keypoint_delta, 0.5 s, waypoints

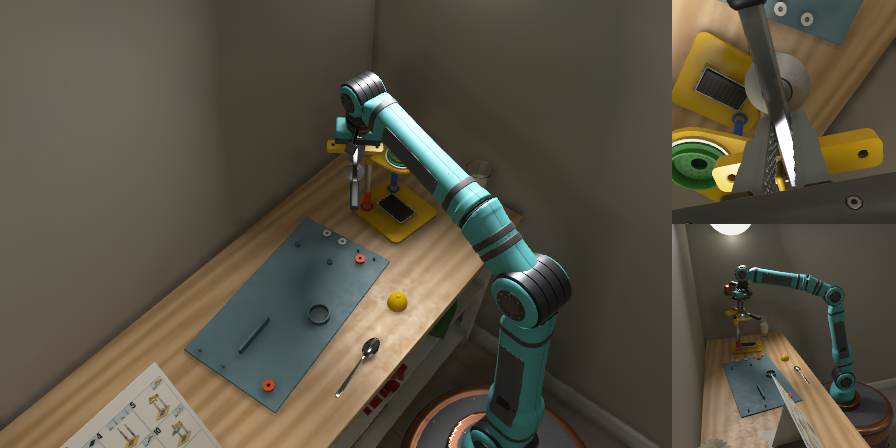R 46 1018 1065, -5 99 16, -100 -6 2, 13. Base. Camera 1347, 0 77 64, 100 0 0

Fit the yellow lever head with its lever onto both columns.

R596463622493501482526505458 B500500500
